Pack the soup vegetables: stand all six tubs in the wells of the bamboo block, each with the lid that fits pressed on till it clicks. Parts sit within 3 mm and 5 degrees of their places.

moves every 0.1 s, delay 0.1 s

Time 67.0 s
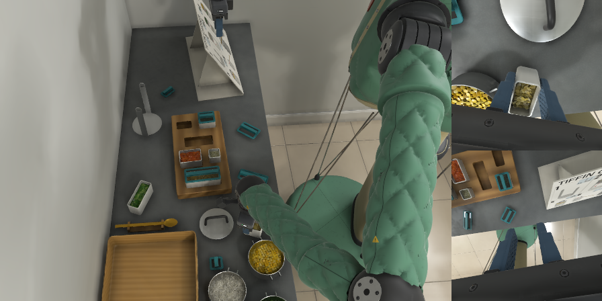C554 R494710521500600500485500599030e539618633 L518794390500600500529500596034e570671297

L496452510500499500500
L491455518500498499500
L484469528500497499500
L480482536500496500500
L476494541500495500500e478561518
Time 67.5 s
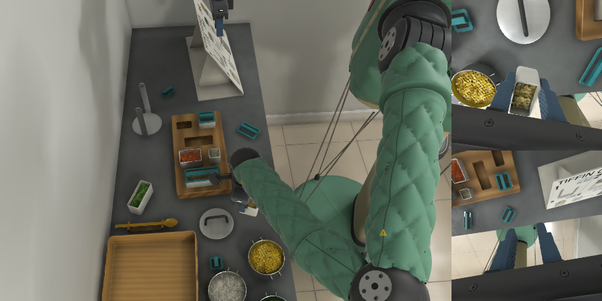C554 R494710521500600500485500599030e539618633 L513773399501600500526500597034e569665297

L475500545500494500500
L475502547500495501500
L475501548500495501500
L474501548500494501500
L474502547499494500500
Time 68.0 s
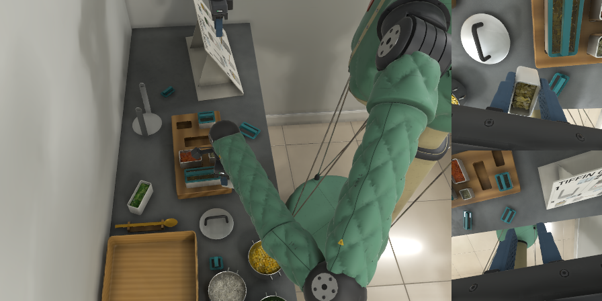C554 R494710521500600500485500599030e539618633 L499774423501600501516499599034e556697309

L475502546500495500500
L475501546500495501500
L474501547500494501500
L474502546500494500500
L474502547500495500500e468528549
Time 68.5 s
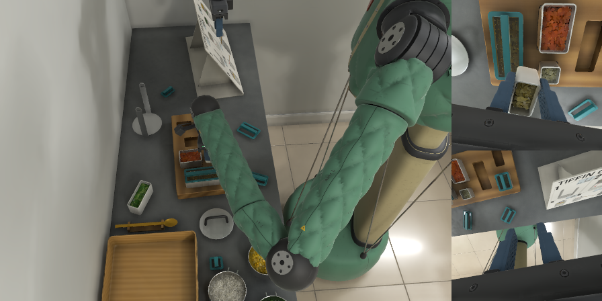C554 R494710521500600500485500599030e539618633 L484776448501600500505500600034e541721332

L475501547500495501500
L474501548500494501500
L474502547500494501500
L474503546500495501500
L475504546500495500500
